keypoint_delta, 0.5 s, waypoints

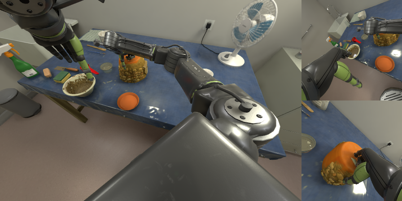R -152 419 588, 3 100 7, 26 -7 96, 53, tips 15 0 125, 15 94 125, 7 44 74, -10 40 66, -21 39 60. L -208 206 270, 0 100 0, 61 0 -80, 96, tips 15 12 123, 21 -106 124, 4 -106 125, -13 -107 122, -28 -104 102. Camera 1355, 0 82 57, 100 0 0

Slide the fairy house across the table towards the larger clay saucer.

R501500505506498522494501478t501524498i502475498m500500498r500500498l500500498 L500500499
